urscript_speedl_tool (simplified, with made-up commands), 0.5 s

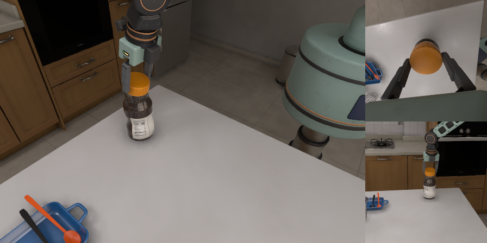R -104 343 535, -18 97 13, 59 0 81, 64. Camera 521, 2 66 75, 100 -3 0

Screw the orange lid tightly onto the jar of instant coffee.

speedl(in_tool([0.000, 0.000, 0.022, -0.01, -0.41, 0.00]), a=5)
rq_move(83)
